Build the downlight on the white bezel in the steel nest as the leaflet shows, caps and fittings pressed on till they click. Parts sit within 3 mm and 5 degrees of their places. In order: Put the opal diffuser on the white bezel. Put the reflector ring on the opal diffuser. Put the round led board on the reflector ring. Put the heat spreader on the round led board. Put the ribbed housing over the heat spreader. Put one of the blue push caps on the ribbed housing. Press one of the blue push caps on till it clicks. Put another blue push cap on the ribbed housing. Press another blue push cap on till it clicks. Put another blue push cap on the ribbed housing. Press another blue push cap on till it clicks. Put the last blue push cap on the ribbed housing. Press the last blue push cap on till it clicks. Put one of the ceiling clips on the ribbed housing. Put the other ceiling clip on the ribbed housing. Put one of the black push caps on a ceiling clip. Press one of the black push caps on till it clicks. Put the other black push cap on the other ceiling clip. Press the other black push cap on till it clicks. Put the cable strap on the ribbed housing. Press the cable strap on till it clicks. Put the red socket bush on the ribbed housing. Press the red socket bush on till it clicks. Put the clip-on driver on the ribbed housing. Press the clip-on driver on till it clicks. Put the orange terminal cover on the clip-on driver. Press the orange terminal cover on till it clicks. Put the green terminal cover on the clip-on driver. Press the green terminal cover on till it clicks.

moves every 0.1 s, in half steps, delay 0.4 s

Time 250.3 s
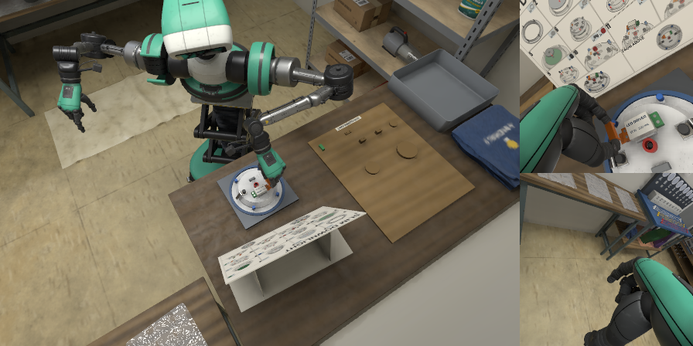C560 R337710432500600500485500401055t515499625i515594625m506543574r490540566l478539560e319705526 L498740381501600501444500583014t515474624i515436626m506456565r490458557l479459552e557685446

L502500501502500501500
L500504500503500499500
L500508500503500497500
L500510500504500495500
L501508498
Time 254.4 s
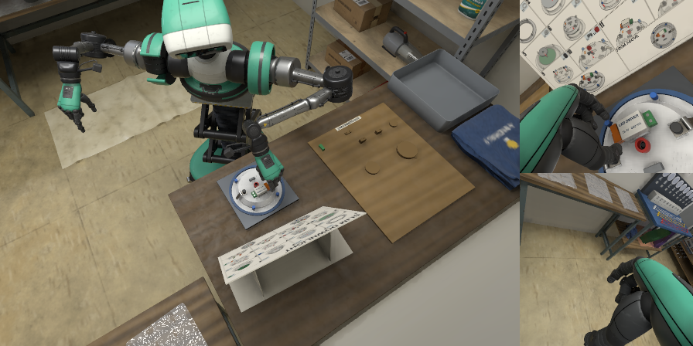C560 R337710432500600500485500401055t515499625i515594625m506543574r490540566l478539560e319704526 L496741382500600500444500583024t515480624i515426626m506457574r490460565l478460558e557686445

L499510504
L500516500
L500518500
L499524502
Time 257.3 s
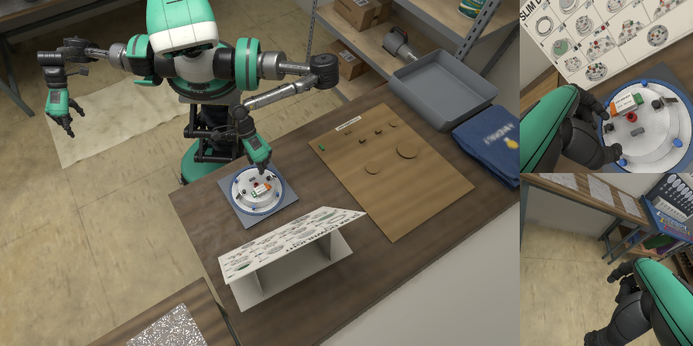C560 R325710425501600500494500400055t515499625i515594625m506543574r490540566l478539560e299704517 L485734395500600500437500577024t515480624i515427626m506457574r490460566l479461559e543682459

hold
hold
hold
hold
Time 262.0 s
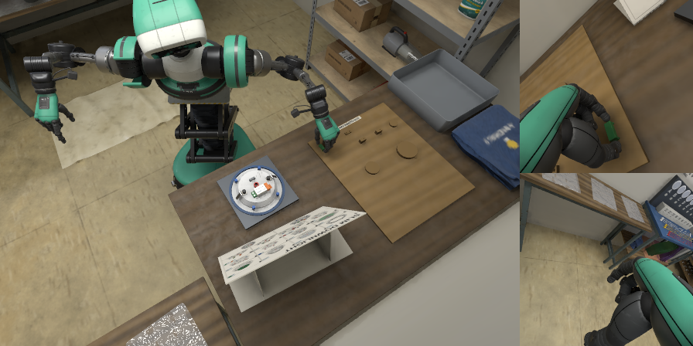C560 R321710421500600500499500400055t515499625i515594625m506543574r490540566l478539560e291704512 L553756432501600501448500585017t515476624i515431626m506457574r490460566l479461559e526742529

Lt500494498i501507497m500500498r500499498l500500498
Lt500493498i501508497m500500497r500500497
Lt500492498l501500497
Li501507499m500500497r500500497
Lm500500497r500500497l501500498
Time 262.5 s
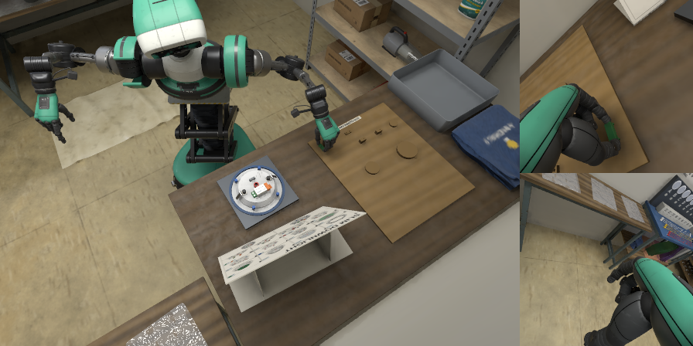C560 R321710421500600500499500400055t515499625i515594625m506543574r490540566l478539560e291704512 L553756432501600501448500585014t515474624i515434626m506457574r490460566l479461559e526742529

Lt501492499m500500497l500500498
L500492500m500500497r500500497l500500498
L500478500
L497458497m500500497l500499498
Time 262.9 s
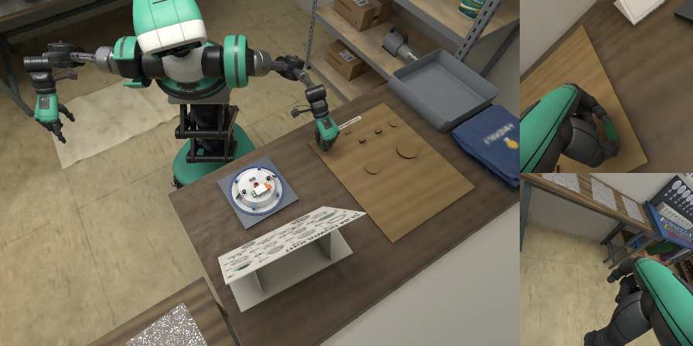C560 R321710421500600500499500400055t515499625i515594625m506543574r490540566l478539560e291704512 L553756432501600501448500585013t515473624i515435625m507456571r490460562l479461556e526742529

L494442494r499499498
L477436480
L452438460e545462454
L433450443m500499499r500498499l500499499e550452445
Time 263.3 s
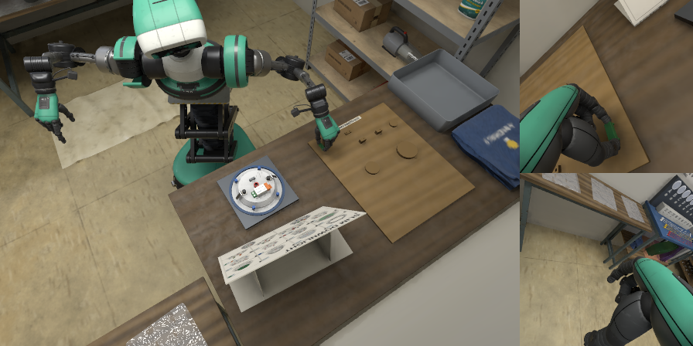C560 R321710421500600500499500400055t515499625i515594625m506543574r490540566l478539560e291704512 L553753432501600501448500585013t515473624i515435626m507456567r491460559l479461554e528741527

L421470435499500502500e546450440
L418484432e541448436
L416490431499500502500e538440431
L416492431e535432428
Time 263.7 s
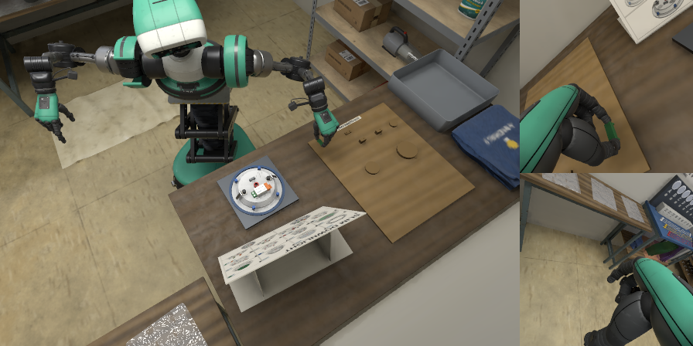C560 R321710421500600500499500400055t515499625i515594625m506543574r490540566l478539560e291704512 L546741426501600500448500585013t515473624i515435626m507456565r490459558l479460553e536734518

L416494431e529420421
L416494431e521408419
L416494431e511400413
L416492429e498396408
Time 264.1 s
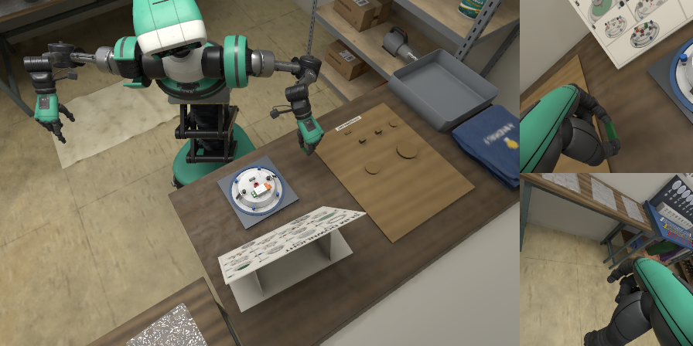C560 R321710421500600500499500400055t515499625i515594625m506543574r490540566l478539560e291705512 L529738411500600500447500585013t515473624i515435626m507455565r490458557l478459552e544722504

L418494430499500504500
L418492430
L416492429497498501500
L420496432e451432409
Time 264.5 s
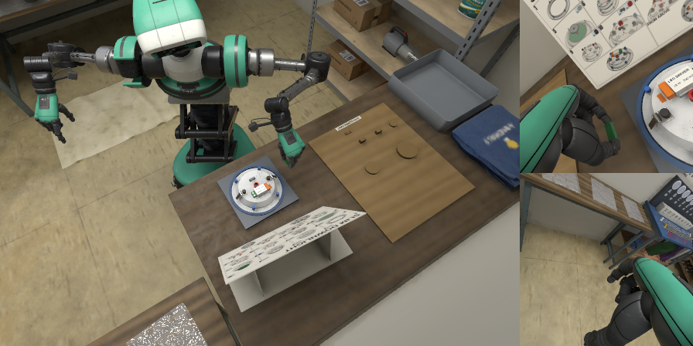C560 R321710421500600500499500400055t515499625i515594625m506543574r490540566l478539560e291704512 L512737397500600500448500585013t515473624i515435626m507455565r490458557l478459552e546701485

L428502439497500501500e451454422
L445514452
L465524467
L481524483
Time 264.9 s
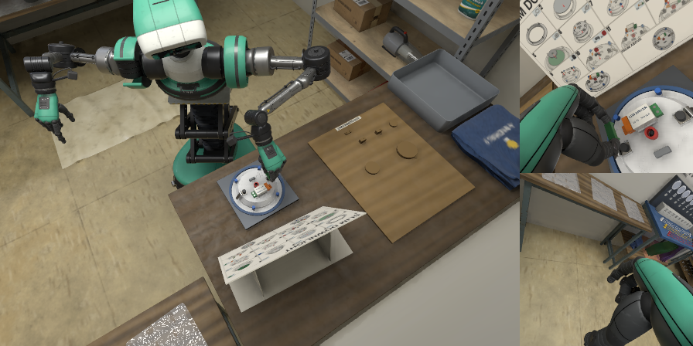C560 R321710421500600500499500400055t515499625i515594625m506543574r490540566l478539560e291705511 L494735382500600499447500585013t515473624i515435626m507455565r490458557l478459552e538683466

L494516494
L500508500497500501500
hold
hold
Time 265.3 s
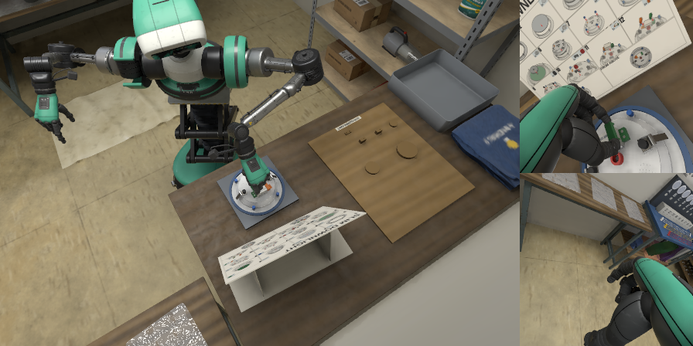C560 R321710421500600500499500400055t515499625i515594625m506543574r490540566l478539560e291705511 L484739374499600499447500585013t515473624i515435626m507455565r490458557l478459552e531679456

hold
L500500500
L499504497503500497500
L499508497506500496500
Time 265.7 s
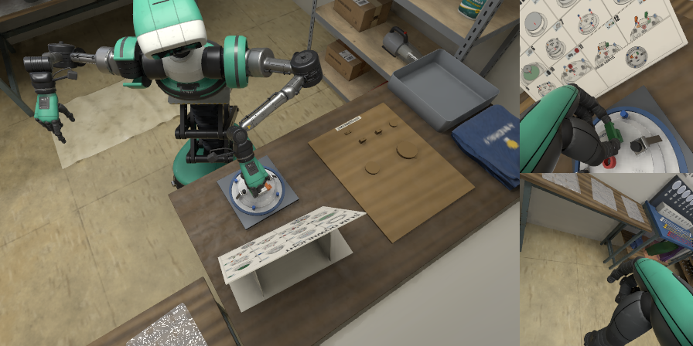C560 R321710421500600500499500400055t515499625i515594625m506543574r490540566l478539560e291705511 L483741373499600498447501585013t515473624i515435626m507455565r490458557l478459552e531679456

L500508500506498494500
L502508501504498495500
L504508501
L503508503
L503506503
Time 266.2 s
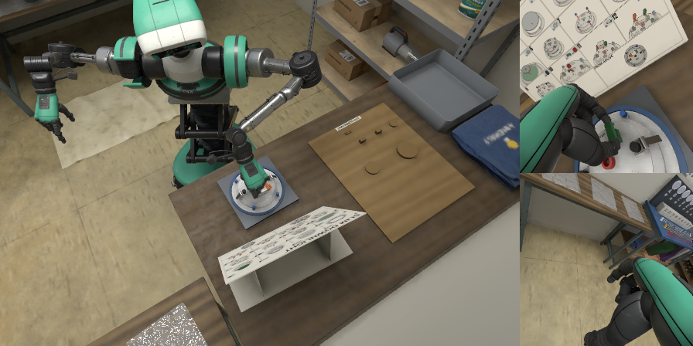C560 R321710421500600500499500400055t515499625i515594625m506543574r490540566l478539560e291705511 L483742373501600501447500585013t515473624i515435626m507455565r490458557l478459552e529679454

L504504501
L502504501
L502504501
L499504502
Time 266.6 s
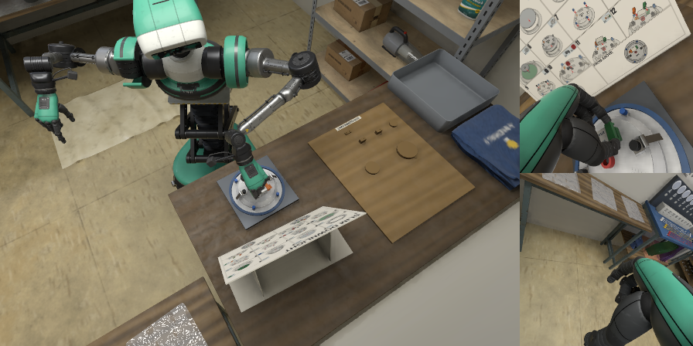C560 R321710421500600500499500400055t515499625i515594625m506543574r490540566l478539560e291705511 L484744373502600502447500585013t515473624i515435626m507455565r490458557l478459552e529679454

L499504502
L500506500
hold
L500502500
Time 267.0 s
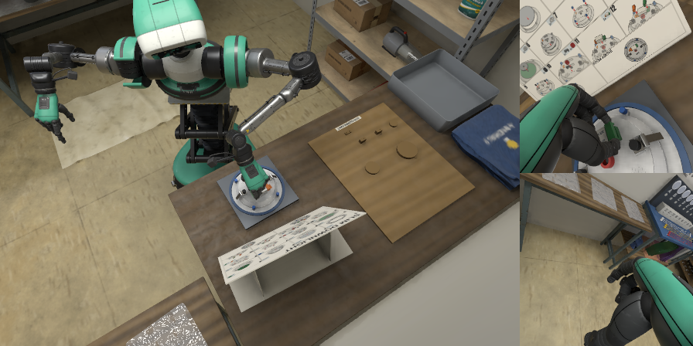C560 R321710421500600500499500400055t515499625i515594625m506543574r490540566l478539560e291705511 L484745373502600502447500584013t515473624i515435626m507455565r490458557l478459552e529679454

hold
hold
Lt501496499i500504499
Lt500501500i500501500
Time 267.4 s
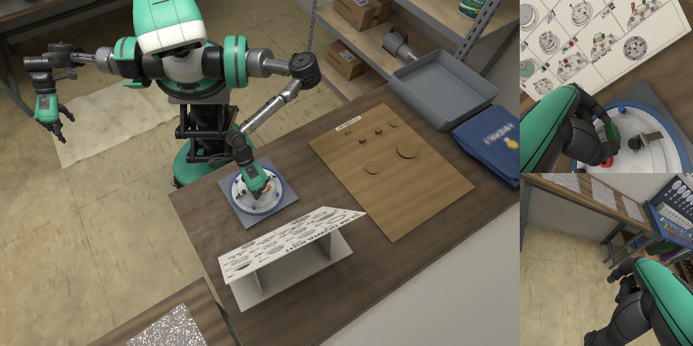C560 R321710421500600500499500400055t515499625i515594625m506543574r490540566l478539560e291705511 L484746374502600502447500585013t515473624i515435626m507455565r490458557l478459552e529679454

Li500499500
Lt500502500i500498500
Lt500502500i500497500
Lt500503500i500497500
Lt500505500i500494500m500501504r500502502l500501502
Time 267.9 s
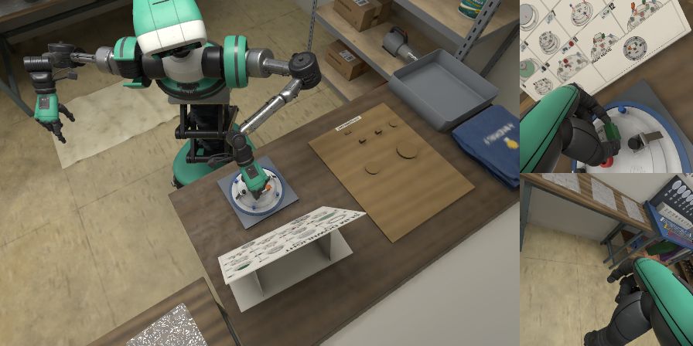C560 R321710421500600500499500400055t515499625i515594625m506543574r490540566l478539560e291705511 L484746374502600502447500584015t515474625i515434626m507455565r490458557l478459552e529679454

Lt500504500m500500506r500503504l500500503
Lt500502500m500501507l500501503
Li500499500m499500505r500500506
L500494500m499501504r500499504l501502503
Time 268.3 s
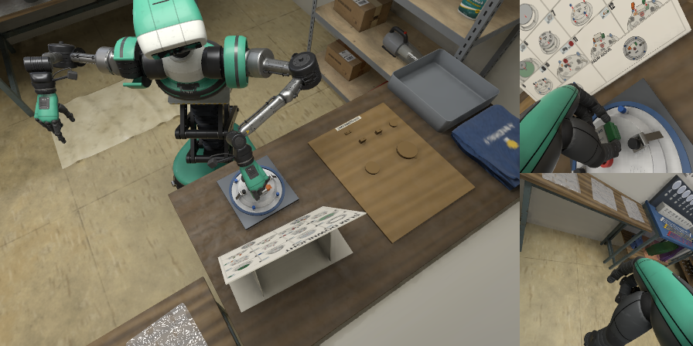C560 R321710421500600500499500400055t515499625i515594625m506543574r490540566l478539560e291705511 L484746374502600502447500584019t515477625i515431626m507455565r490458557l478459552e529679454

L500486500l501502503
L500480500r500500502l501501503
L500480500497500503500
L497484508l500500501
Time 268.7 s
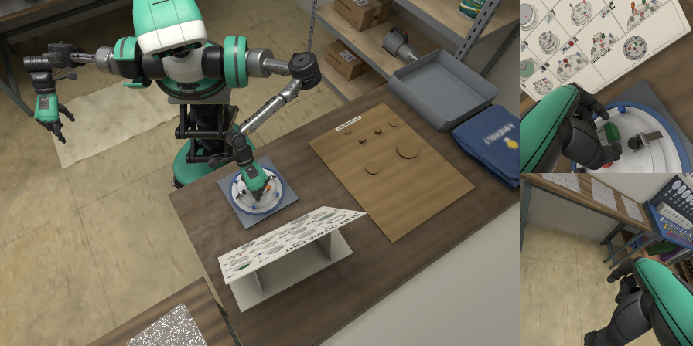C560 R321710421500600500499500400055t515499625i515594625m506543574r490540566l478539560e291705511 L484746374502600502447500584023t515480625i515426626m506456572r490460563l478460555e529679454

L488492521l500500501
L483498530
L481502530
L487504521
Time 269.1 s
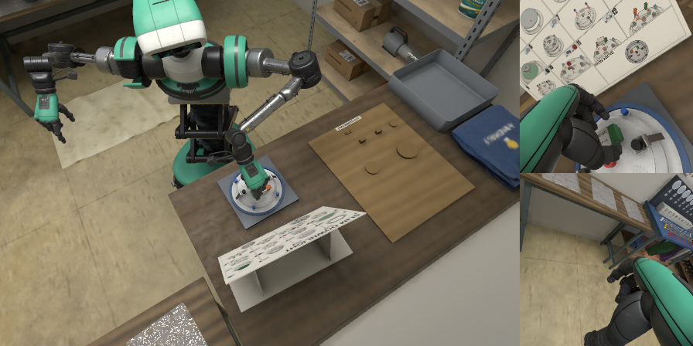C560 R321710421500600500499500400055t515499625i515594625m506543574r490540566l478539560e291705511 L484742373501600500446500584023t515480625i515426626m506457574r490460566l479461558e530679456

L494506511
L499510502
L500516500
L500518500
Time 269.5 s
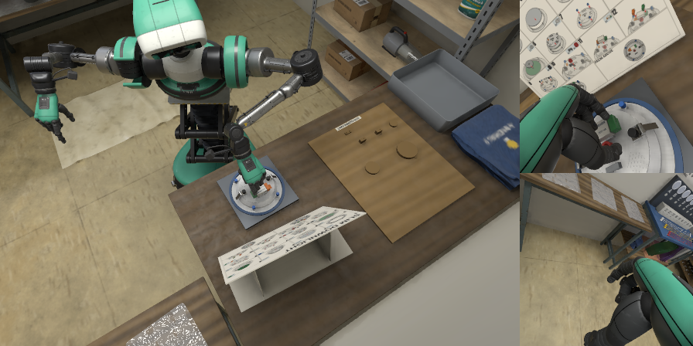C560 R321710421500600500499500400055t515499625i515594625m506543574r490540566l478539560e291705511 L481742379501600500447500585023t515480625i515426626m506457574r490460566l479461559e531678457

L499524502
L501526503
hold
hold
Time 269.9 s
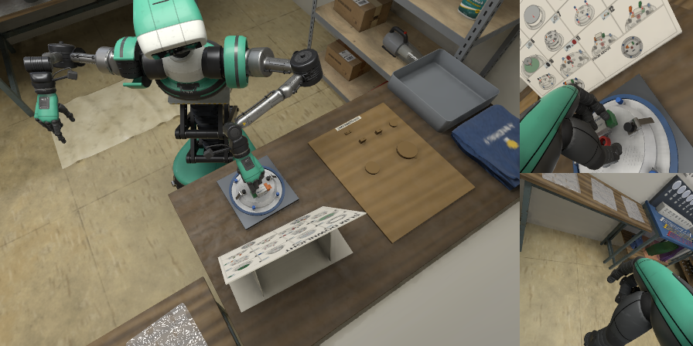C560 R321710421500600500499500400055t515499625i515594625m506543574r490540566l478539560e291705511 L480743379501600499446501584023t515480625i515427625m506457574r490460566l479461559e531678456

L502510501
L501496503t500503500i500496501e504506501
L502472501t500508500i500490500
L501446503t500514500i500482500
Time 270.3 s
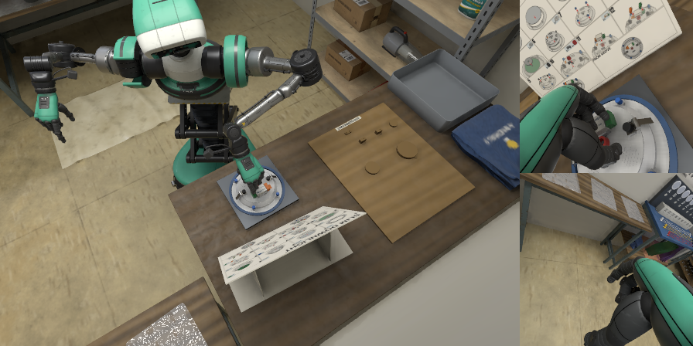C560 R321710421500600500499500400055t515499625i515594625m506543574r490540566l478539560e291705512 L480744379502600497447503584023t515480625i515427625m506457574r490460566l479461559e531679456

L499418510t500517500i500483499
L500408519t500518500i500484500
L499410527t500518499i500486499
L501424534t500514498i500488498
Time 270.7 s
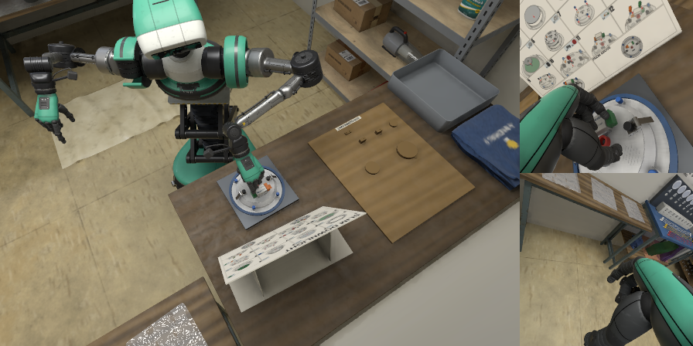C560 R321710420500600500499500400055t515499625i515594625m506543574r490540566l478539560e291705511 L480740379501600500446501584031t515484625i515421626m506457574r490460566l479461559e531678457

L501440534
L500456530i500498499
L499472521
L500486513
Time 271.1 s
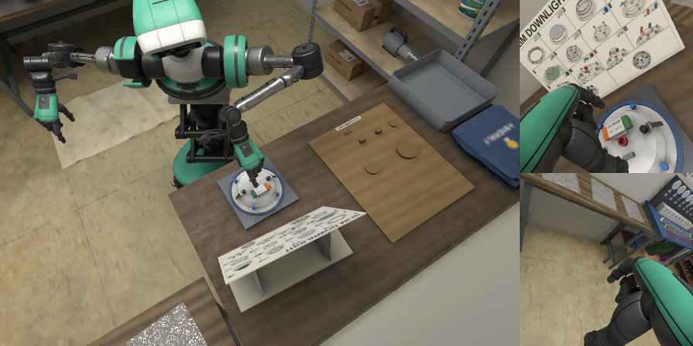C560 R321710421500600500499500400055t515499625i515594625m506543574r490540566l478539560e291705512 L480722384501600500446501584064t515507624i515398625m506457574r490460566l479461559e532674463

L501494504
hold
hold
hold
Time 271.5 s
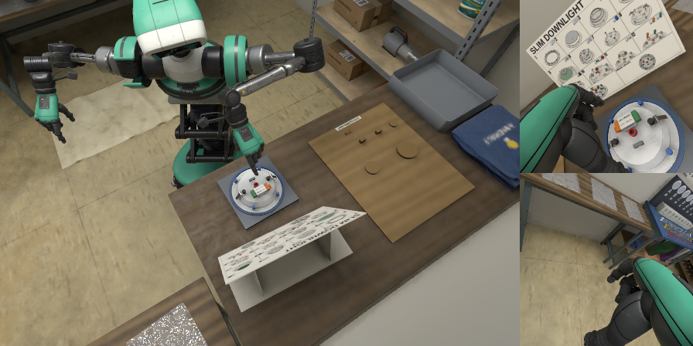C560 R321710421500600500499500400055t515499625i515594625m506543574r490540566l478539560e291705512 L480714389501600500446500584069t515512623i515398625m506457574r490460566l479461559e533673466

hold
hold
hold
hold
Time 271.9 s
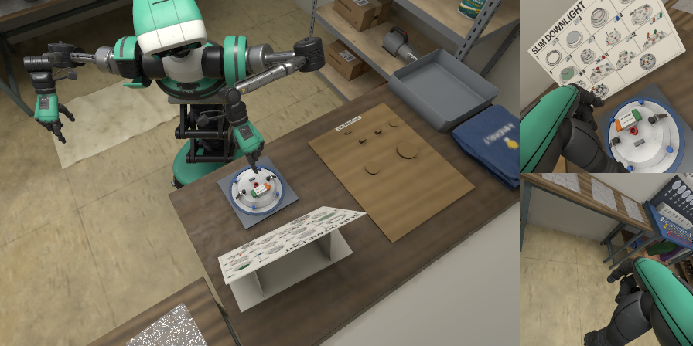C560 R321710421500600500499500400055t515499625i515594625m506543574r490540566l478539560e291705512 L480714389501600500446500584069t515512623i515399625m506457574r490460566l479461559e533672466

hold
hold
hold
hold
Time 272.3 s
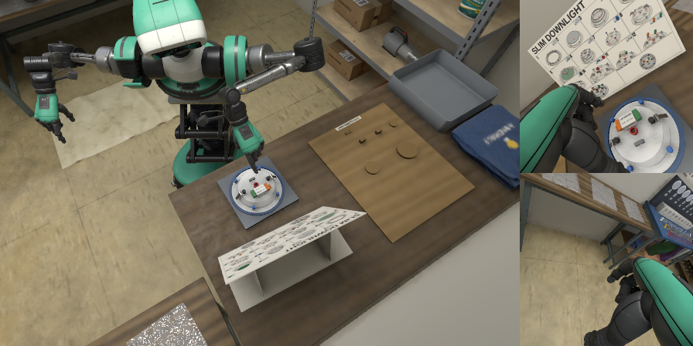C560 R321710421500600500499500400055t515499625i515594625m506543574r490540566l478539560e291705512 L480714389501600500446500584069t515512623i515399625m506457574r490460566l479461559e533672466

hold
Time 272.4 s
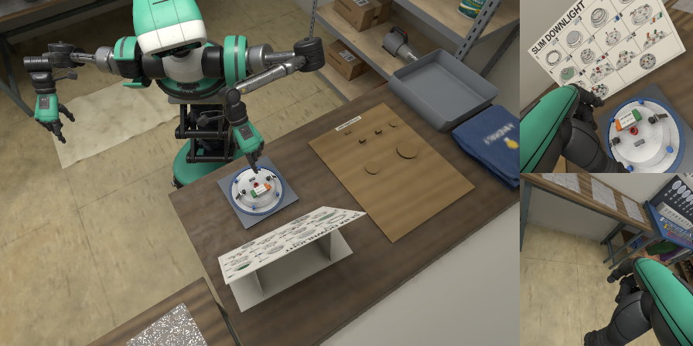C560 R321710421500600500499500400055t515499625i515594625m506543574r490540566l478539560e291705512 L480714389501600500446500584069t515512623i515399625m506457574r490460566l479461559e533672466

hold
hold
hold
hold
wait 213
done
